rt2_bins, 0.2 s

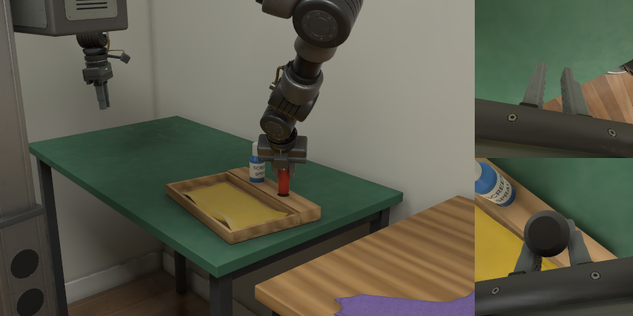R 443 -346 91, 50 29 -82, 50 -87 0, 27. L 403 296 177, 5 -7 -100, -82 -57 0, 20. Base. Camera -605 -1078 553, 73 61 -32, 64 -77 -1

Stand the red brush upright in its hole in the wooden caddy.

0 128 128 120 128 128 128 206 128 128 128 128 128 128 209 128 128 128
